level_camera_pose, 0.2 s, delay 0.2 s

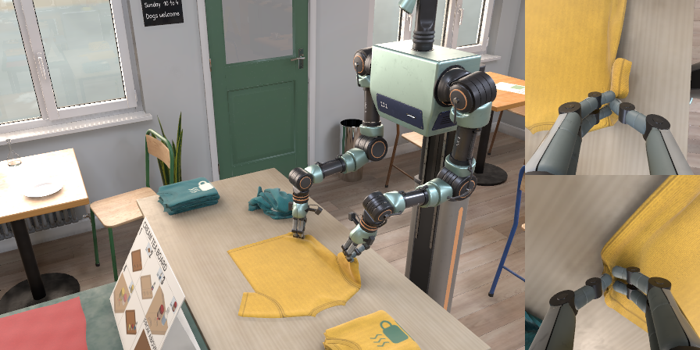R 109 1019 1584, -1 100 -2, -35 -2 -94, 0, tips 0 -10 143, 12 7 144, -12 8 144. L 261 940 1325, -24 93 28, 89 10 45, 0, tips 0 4 143, 12 -4 145, -12 -7 146. Base. Camera 1035, -2 43 90, 100 4 0
R527755646499600498465498406000t500500500i500500500m500500500 L565735581476593528589510545000t500500500i500500500m500500500 B500500500

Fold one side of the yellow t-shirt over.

R527755645499600498465498406000t500517492i500488495m500488495 Lt500483490i500515493m500516492
